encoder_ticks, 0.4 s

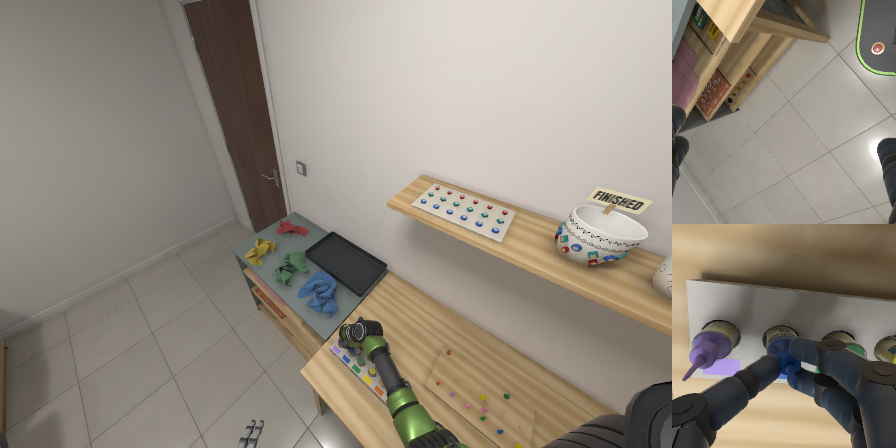R joints -15 2 76 29 -53 124, 482 -79 864, -1 -7 -100, -54 -84 7, 4, tips 0 -10 144, 12 12 146, -12 9 146. L joints -6 -56 137 0 -92 1, 166 212 1011, 48 -5 -88, -87 8 -48, 126, tips 0 75 145, 12 -74 147, -12 -74 147. Torso joints 829. Base. Camera 115 -2 1845, 76 -3 -65, -4 -100 0
1878,2073,2912,2376,1450,3464,4,0,-10,144,12,12,146,-12,9,146,1980,1407,3611,2051,998,2057,126,0,75,145,12,-74,147,-12,-74,147,829,0,0,2048

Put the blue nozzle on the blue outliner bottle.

1835,2051,2932,2154,1582,3890,0,0,-3,141,12,4,144,-12,4,144,1979,1407,3611,2051,998,2058,126,0,75,145,12,-74,147,-12,-74,147,829,0,0,2048
